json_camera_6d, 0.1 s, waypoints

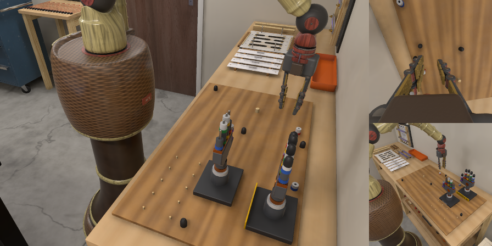R 351 -61 946, -1 81 58, -85 -31 43, 34. Base. Camera 693, 0 -81 -58
{"arm": {"position": [0.351, -0.061, 0.946], "rotation": [-0.532, 0.491, -0.689, -0.847, -0.314, 0.430], "gripper": 0.034}, "base": [0.000, 0.000, 0.000]}

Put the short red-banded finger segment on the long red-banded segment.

{"arm": {"position": [0.417, -0.037, 1.028], "rotation": [-0.533, 0.499, -0.684, -0.846, -0.308, 0.434], "gripper": 0.034}, "base": [0.001, 0.000, 0.000]}
